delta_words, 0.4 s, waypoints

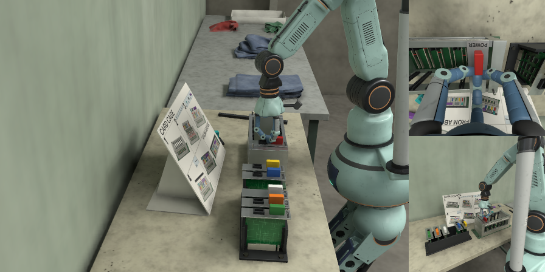R 219 670 1414, 7 100 -5, -57 0 -82, 0, tips 0 -10 141, 3 11 141, -1 1 135. Base. Camera 1668, 0 42 91, 100 -1 0

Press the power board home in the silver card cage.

R right 7 up 4 near 2 cw 1 open 43t500532473i467472454m529483467 B500500500
